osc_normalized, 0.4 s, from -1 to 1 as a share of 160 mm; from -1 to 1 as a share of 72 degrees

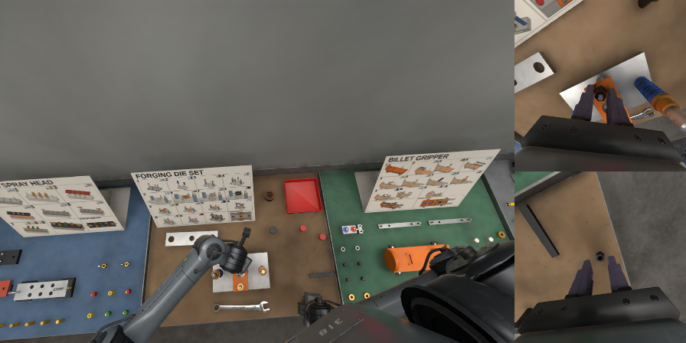R -9 -112 53, 0 0 -100, -82 57 0, 30. L 246 31 94, 0 0 -100, -88 -47 0, 26. Base. Head -29 69. Camera 209 -27 996, 32 -17 -93, -48 -88 0

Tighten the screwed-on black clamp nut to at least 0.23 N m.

[0.000, 0.000, 0.000, 0.000, 0.000, 0.000, 0.36, 0.003, 0.002, 0.000, -0.004, -0.007, 0.678, 0.45, 0.000, 0.000, 0.000, 0.000, 0.000]
